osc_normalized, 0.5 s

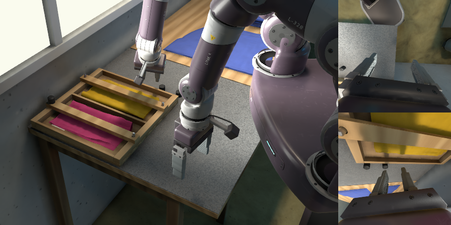R 367 -483 88, -5 -49 -87, 97 -24 8, 37. L 296 -29 143, 0 0 -100, 68 74 0, 94. Base. Camera 435 644 849, -9 -77 -63, -99 10 2

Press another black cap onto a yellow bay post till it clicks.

[-0.216, -0.151, -0.196, -0.175, 0.152, -0.101, 0.22, 0.000, 0.000, 0.000, 0.000, 0.000, 0.000, -1.00, 0.000, 0.000, 0.000]
